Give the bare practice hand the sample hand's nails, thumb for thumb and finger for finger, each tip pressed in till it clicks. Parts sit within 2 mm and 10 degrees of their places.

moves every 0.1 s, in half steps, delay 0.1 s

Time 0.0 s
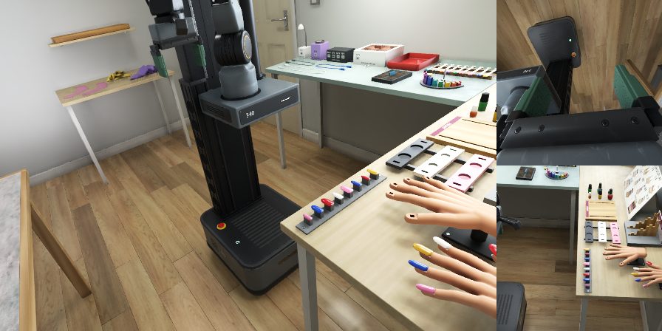C531 R453539440500600500419500441094e477467518

hold
B504500498
B515500491
B530500482
B543499474
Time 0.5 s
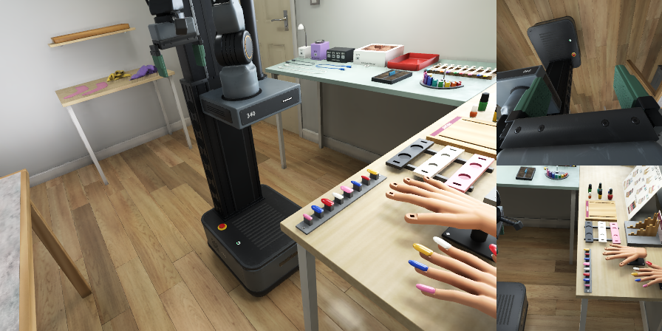C531 R454539438500600500418500442094e478467516

B553498468
B559498464
B561498465
B559498467
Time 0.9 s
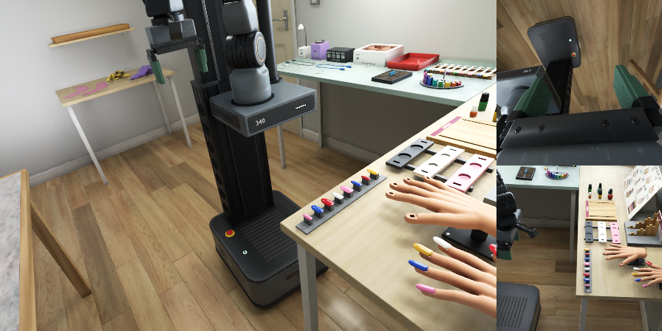C531 R457539421500600500413500450094e488467499

R498500502 B553498470
B544499476
B531499484
R500498502 B515500492
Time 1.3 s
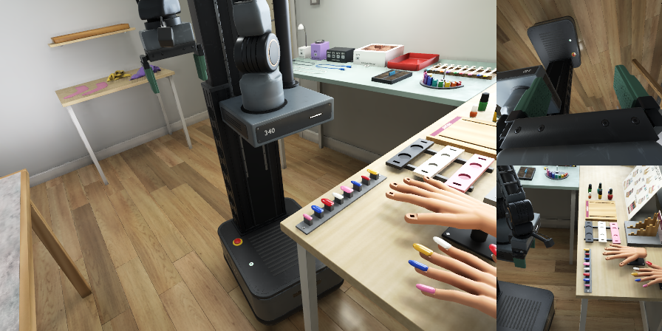C531 R459539405500600500409500458094e496467479

hold
hold
hold
hold
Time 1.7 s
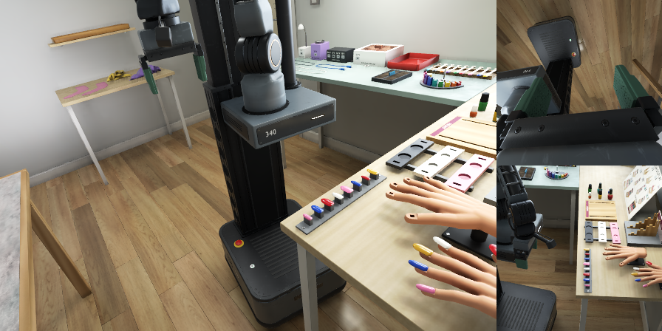C531 R458539404500600500409500458094e498467475

hold
R516508497500498500460
R537518490500496500460
R559530485500496500460
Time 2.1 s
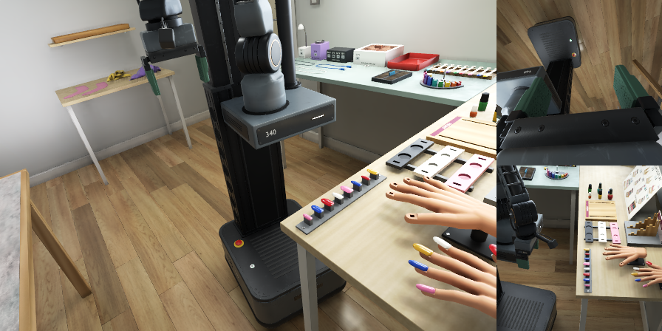C531 R461540403500600500409500458094e498467475

R571536482500494500500
R583544478500494500500
R591550475500494498460
R595554475500494498460
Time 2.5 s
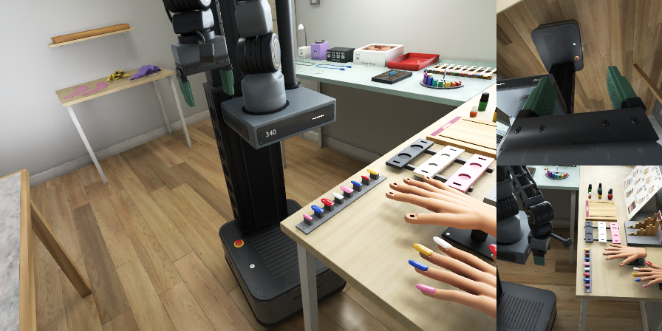C531 R476549399499600501411499454072e499467474

R595554475500492500460
R595554475498492500466
R593556475498492498500
R591560475500494498500
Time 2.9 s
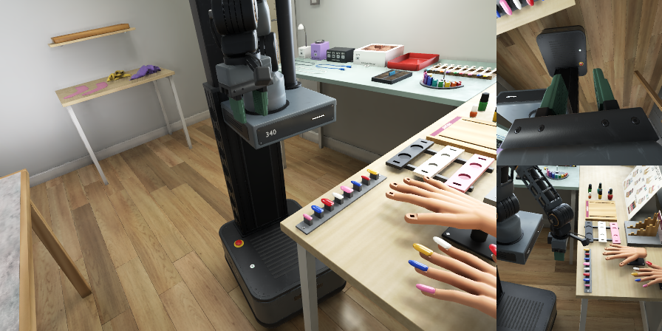C531 R496560394499600500414499449036e501468468

R591562475500494498500
R589566475500492498500
R585568476500492500500
R581574478498494500500
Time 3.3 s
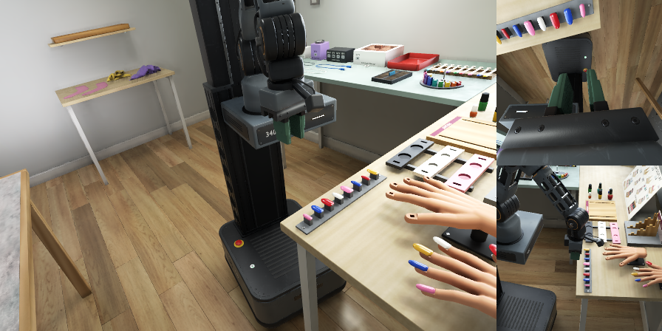C531 R515573389499600501417500445024e506471457

R573582480498496498500
R553592487500496498500
R531596490500496500500
R512590495
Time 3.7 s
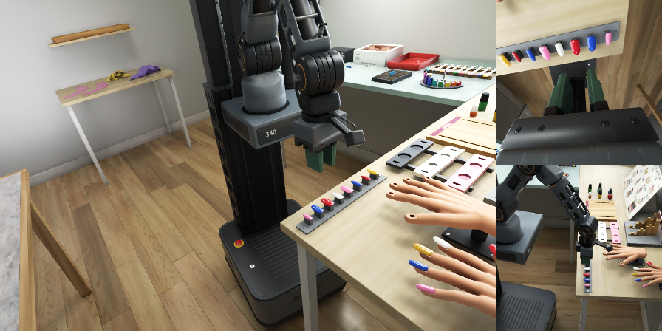C531 R529591385499600501418500442024e513479443

R504576498
R500556500
R500540500
R500520500
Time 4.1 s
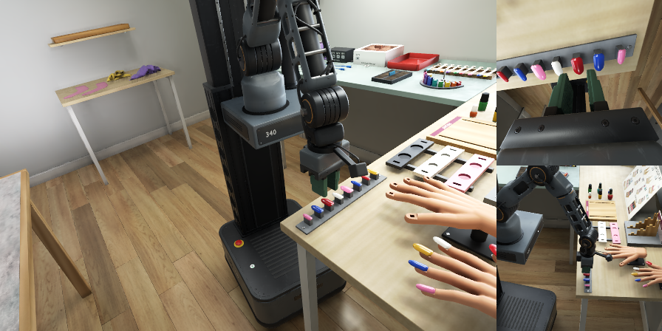C531 R530606385499600500419500442024e517487433

hold
R498500500
hold
hold
hold
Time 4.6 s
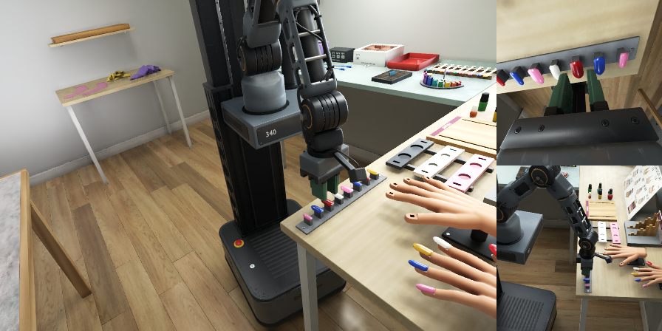C531 R529608385499600500419500442024e517488432

R502508500
R504516500498500498500
R504522500
R502524500
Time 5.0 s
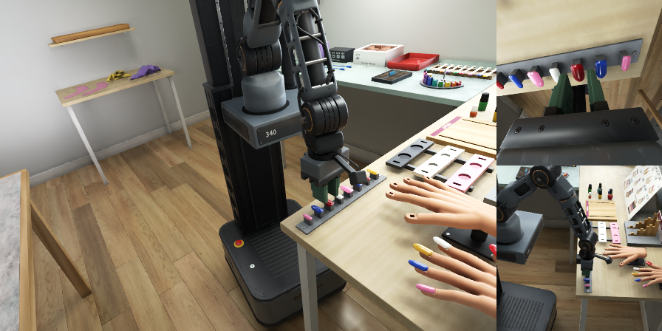C531 R530610385500600500419500442024e517489431

R500520500
R500514500
hold
hold
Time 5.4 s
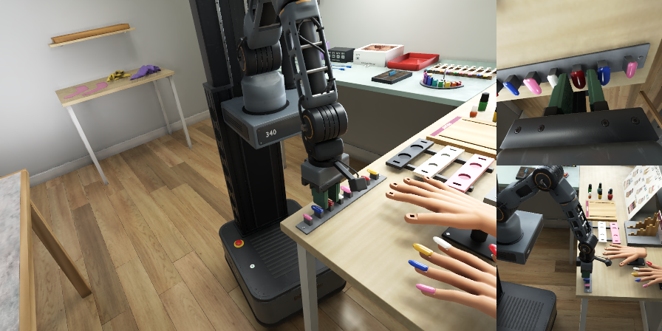C531 R530614385500600499419500442024e518492429

R500500500
hold
R500500500500498500476
hold
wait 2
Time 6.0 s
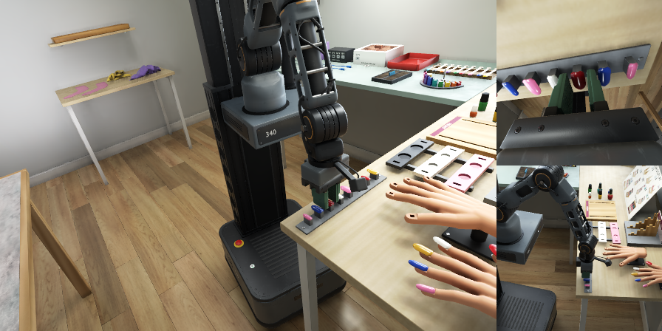C531 R530614385500600499419500441023e518492428

hold
hold
hold
R500490500
R500478500
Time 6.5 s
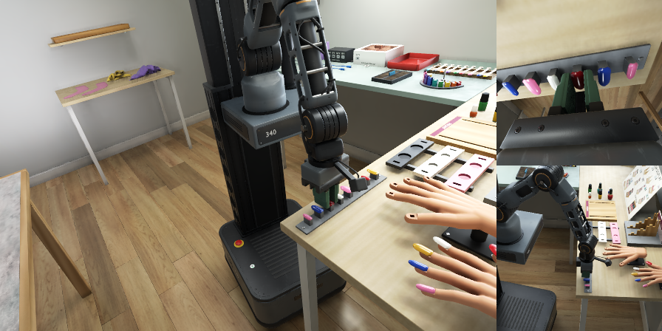C531 R530614385500600499419500441017e518492428

R502460498500496500500
R506448494500488500500
R521438483502480500500
R540436468502474500500
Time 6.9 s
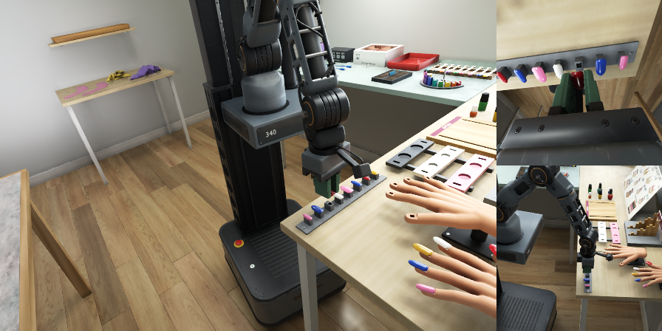C531 R531605384500600499423500436017e517487433

R561454449500468500500
R577478438500464500500
R584498432500464500500
R581502434498464500500
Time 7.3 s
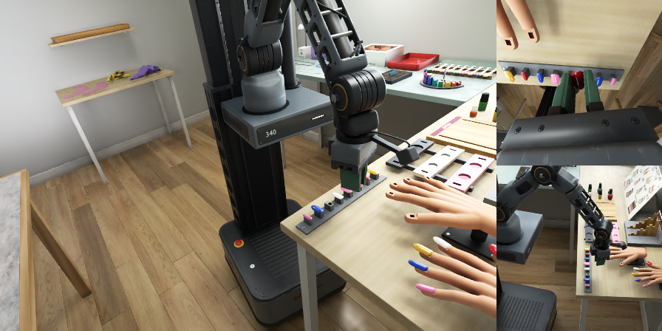C531 R545596373500600500440500420017e521488433

R571504442498466498500
R561502449500466498500
R546504460500470498500
R535502472498476500500
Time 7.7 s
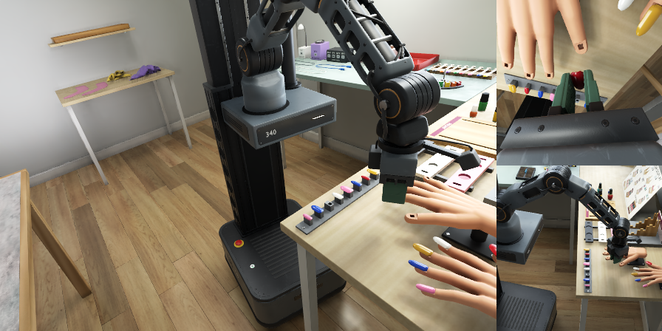C531 R559597362500600500462501408017e529499426

R519500487498486500500
hold
hold
R498512496500502500500
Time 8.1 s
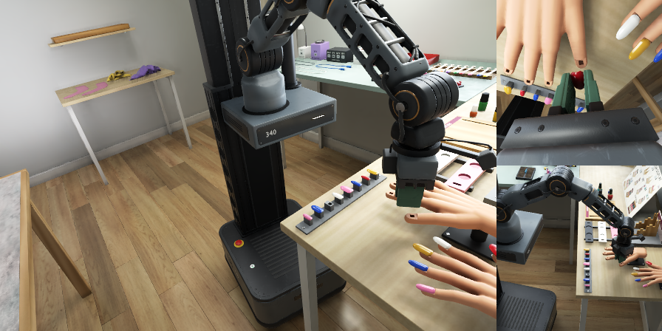C531 R562597359500600500470500405017e531503424

R496524492500504500500
R496530492
R498526496
R500520500
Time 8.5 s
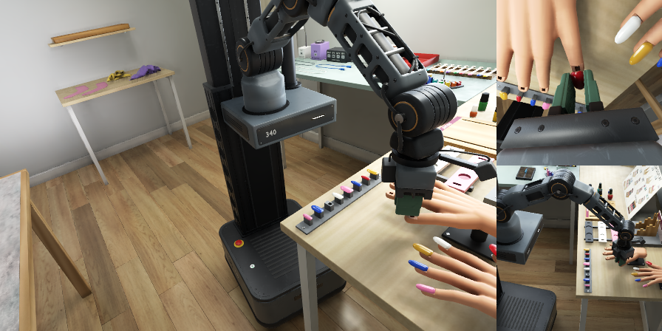C531 R562602358500600500468500405017e532505423

R500514500
R498512502
R498514502
R498516504
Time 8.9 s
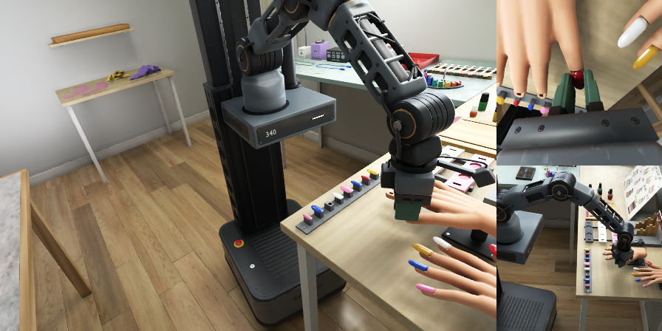C531 R562604358501600499468500405017e532507422

R496520504
R496520504
hold
R498510502
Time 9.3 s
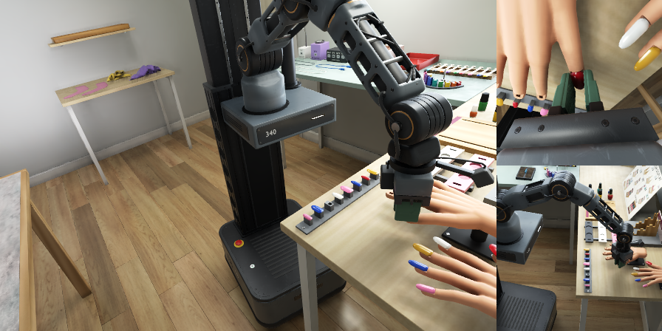C531 R562605358502600499468499405017e532507422

R498504500
R498502500
hold
R498502500500500500500
hold
R498502500500500500510
R498502500500500500505
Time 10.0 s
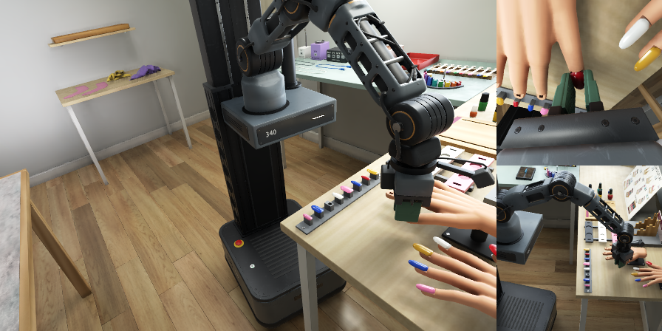C531 R562605358501600499468500405017e532507422

hold
hold
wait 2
R500498500
R500488500
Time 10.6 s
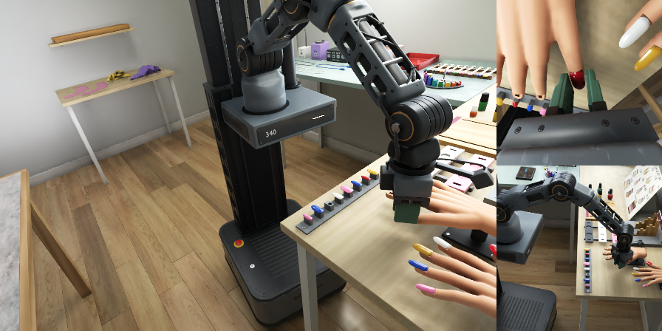C531 R562605358501600500468500405022e532507422

R498478504
R491472514500506500500
R481472525500514500500
R466480542500522500500
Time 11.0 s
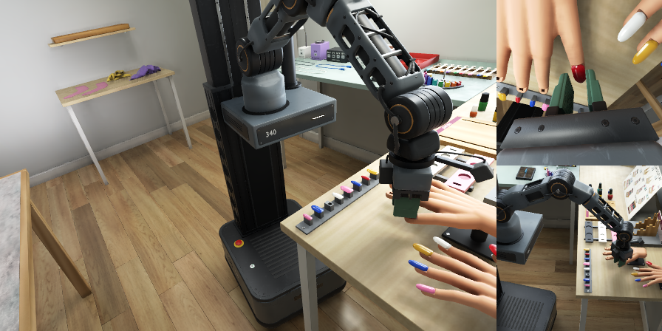C531 R561601359501600499467500406022e531504423

R457488556502528502500
R451494566502532502500
R446498569500536500500
R444502573500536500500
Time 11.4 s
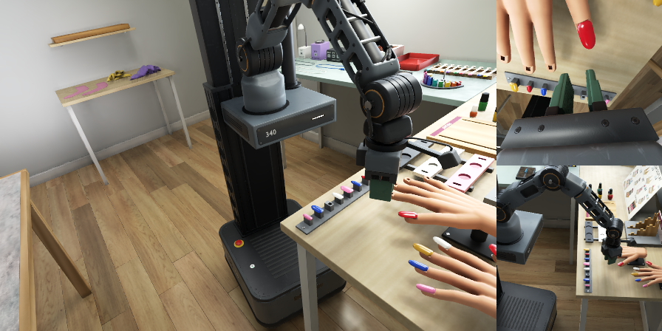C531 R553598370500600500450500414022e527494429

R444504571502536500500
R451518566502534502500
R457534556502532502500
R470548539502526500500
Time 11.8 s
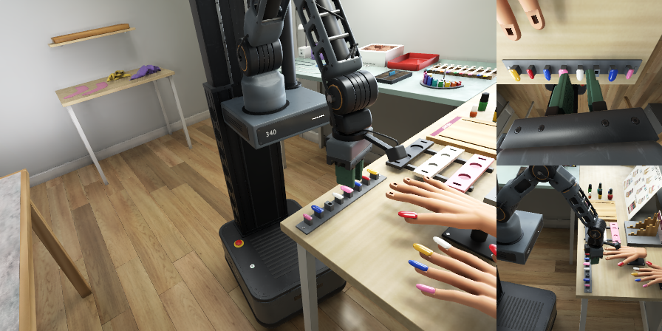C531 R541600384500600499429500430022e521486436

R483552519500520500500
R494546508
R500536502500504500500
R500524500
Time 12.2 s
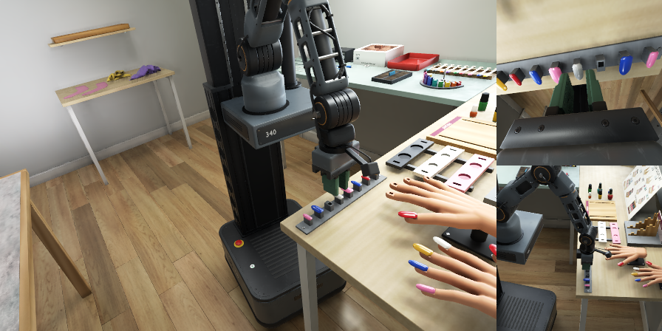C531 R537610390500600500419500441022e521489433

R500516500
hold
hold
hold
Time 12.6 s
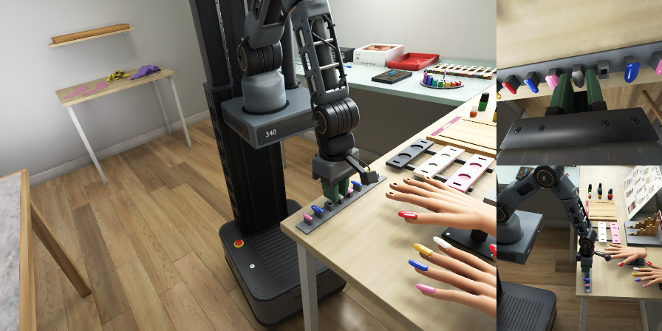C531 R537614390500600500419500441022e522491431

R500500500500500500478
hold
hold
hold
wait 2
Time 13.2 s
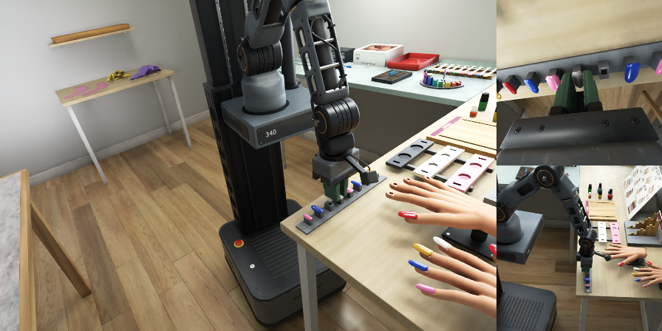C531 R537614390500600500419500441014e522491431

hold
hold
R500494500
R500486500
R500472498500498500500
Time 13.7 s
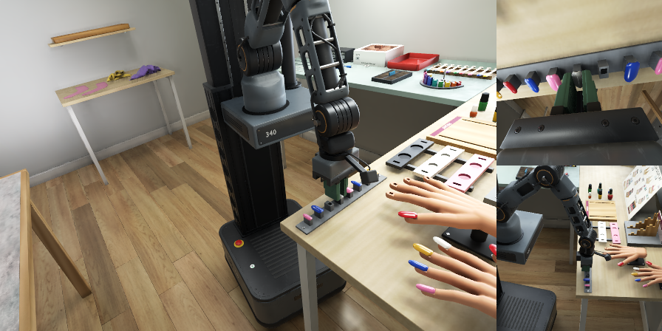C531 R537613390500600500419500441013e522491431

R502458498500496500500
R512446495500494500500
R529436487500490500500
R549444476500488500500
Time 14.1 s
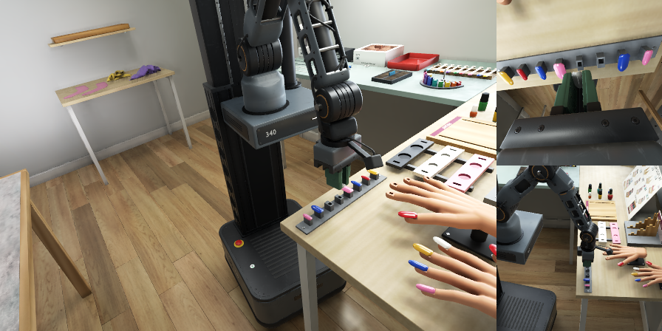C531 R539604389500600500421500439013e521486436

R570464468500488500500
R578486462500488500500
R572498466500490500500
R557502473500490500500
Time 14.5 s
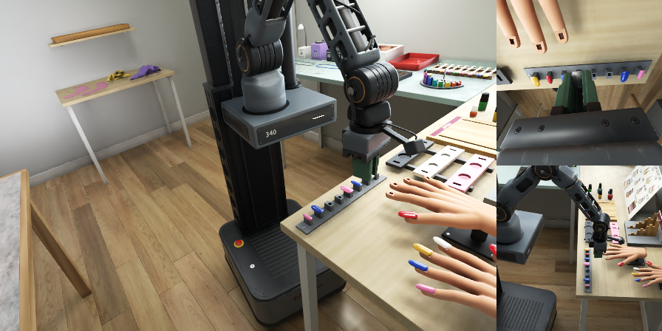C531 R553597382500600500427500432013e525486437

R543502478500490500500
R529502485
R512500495
hold
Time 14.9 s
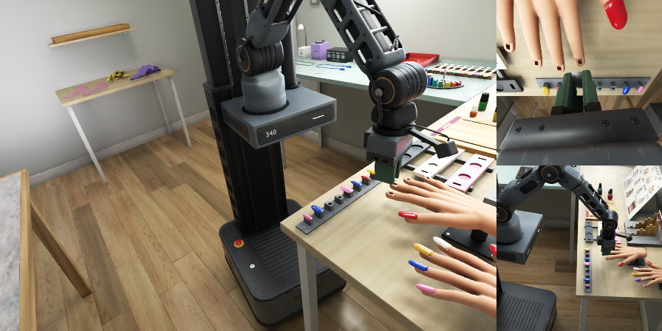C531 R561597379500600500430500428013e530491434

hold
R500502500500498500500
hold
R500500500
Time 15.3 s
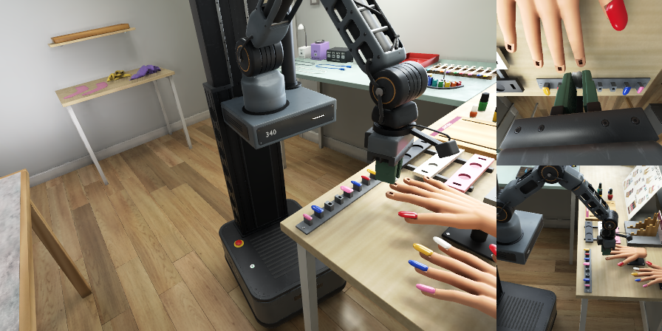C531 R561597379500600500431500428013e530491434

R498506498
R496518496
R494528496
R496528496
